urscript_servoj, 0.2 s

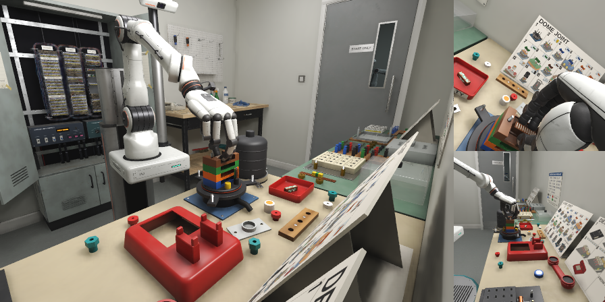R joints -2 -6 125 4 22 -17, 596 50 154, 10 1 -99, 99 10 10, 14, tips 21 49 176, 34 84 178, 9 85 178, -14 61 79, -31 59 72. Torso joints 465. Base. Camera 1123 -361 361, -74 61 -29, 63 77 1
servoj([-0.0305, -0.1097, 2.1756, 0.0624, 0.3850, -0.3002])
rq_move(229)
set_thumb([0.021, 0.049, 0.176])
set_index([0.034, 0.084, 0.178])
set_middle([0.009, 0.085, 0.178])
set_ring([-0.014, 0.061, 0.079])
set_little([-0.031, 0.059, 0.072])
set_torso([0.465])
set_base([0.000, 0.000, 0.0000])

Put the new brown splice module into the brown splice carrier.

servoj([-0.0291, -0.1095, 2.1745, 0.0646, 0.3856, -0.3035])
rq_move(223)
set_thumb([0.021, 0.047, 0.176])
set_middle([0.009, 0.086, 0.178])
set_ring([-0.015, 0.060, 0.080])
